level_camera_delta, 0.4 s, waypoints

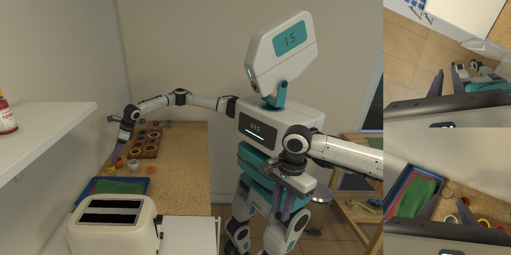R -406 607 899, -46 89 -9, -20 0 98, 62. L 257 532 461, 0 100 0, -49 0 87, 24. Base. Camera 729, -1 45 89, 100 3 0

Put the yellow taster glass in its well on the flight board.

R461555493500500501500 L500500500 B500500500
